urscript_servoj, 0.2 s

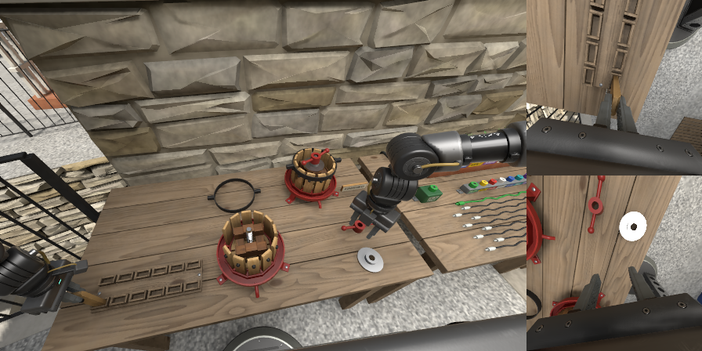R joints 101 53 -124 125 -65 -8 -145, 400 -350 211, 0 1 -100, -83 -56 0, 50. L joints 86 77 -122 114 -57 -14 -144, 332 500 128, 0 0 -100, -100 -6 0, 11. Torso joints 879. Base. Camera 130 -9 775, 68 -8 -73, -12 -99 0
servoj([1.7708, 0.9184, -2.1697, 2.1828, -1.1342, -0.1374, -2.5362]) # right
rq_move(140) # right
servoj([1.5055, 1.3427, -2.1274, 1.9876, -0.9988, -0.2529, -2.5070]) # left
rq_move(230) # left
set_torso([0.879])
set_base([0.000, 0.000, 0.0000])

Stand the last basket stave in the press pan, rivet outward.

servoj([1.7709, 0.9200, -2.1700, 2.1841, -1.1340, -0.1383, -2.5367]) # right
servoj([1.5529, 1.3643, -2.1016, 2.0308, -1.0727, -0.2389, -2.4836]) # left
rq_move(255) # left
set_base([0.000, 0.000, -0.0001])
